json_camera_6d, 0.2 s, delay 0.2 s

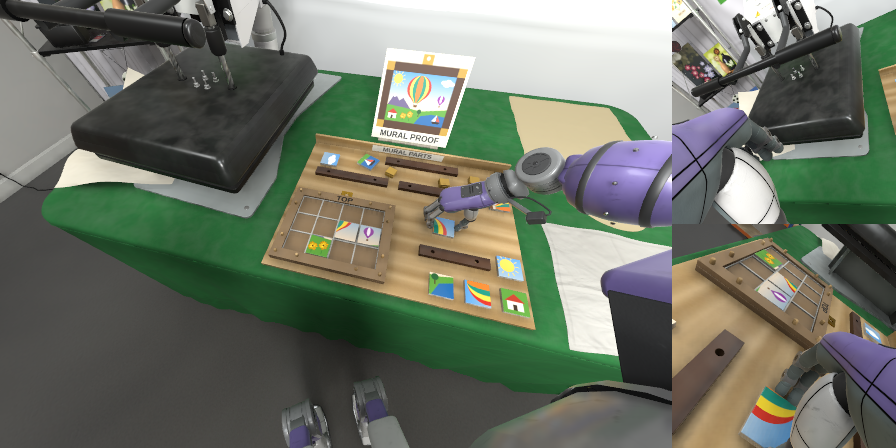R 273 1 602, 0 54 84, -97 -20 13, 49, tips 15 12 124, 23 76 125, 6 75 125, -10 40 63. L -303 -39 159, 0 55 84, 28 80 -53, 96, tips 15 12 123, 21 -106 124, 4 -106 125, -13 -107 122. Base. Head -16 57. Camera 520, 0 -55 -84
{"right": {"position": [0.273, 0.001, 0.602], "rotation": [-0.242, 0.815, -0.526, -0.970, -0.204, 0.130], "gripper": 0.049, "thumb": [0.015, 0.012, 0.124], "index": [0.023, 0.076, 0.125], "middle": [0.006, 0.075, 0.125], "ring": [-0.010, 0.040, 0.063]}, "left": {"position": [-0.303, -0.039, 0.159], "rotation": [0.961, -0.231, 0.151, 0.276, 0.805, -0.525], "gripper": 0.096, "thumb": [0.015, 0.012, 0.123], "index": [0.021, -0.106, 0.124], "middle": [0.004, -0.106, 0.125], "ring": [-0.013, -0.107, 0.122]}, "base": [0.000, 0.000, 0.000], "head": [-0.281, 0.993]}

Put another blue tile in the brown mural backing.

{"right": {"position": [0.265, -0.011, 0.583], "rotation": [-0.249, 0.813, -0.527, -0.968, -0.210, 0.134], "gripper": 0.033, "thumb": [0.016, 0.025, 0.123], "index": [0.023, 0.073, 0.125], "middle": [0.006, 0.066, 0.123], "ring": [-0.010, 0.042, 0.058]}, "left": {"position": [-0.304, -0.040, 0.159], "rotation": [0.961, -0.231, 0.151, 0.276, 0.805, -0.526], "gripper": 0.096, "thumb": [0.015, 0.012, 0.123], "index": [0.021, -0.106, 0.124], "middle": [0.004, -0.106, 0.125], "ring": [-0.013, -0.107, 0.122]}, "base": [0.000, 0.000, 0.000], "head": [-0.280, 0.992]}
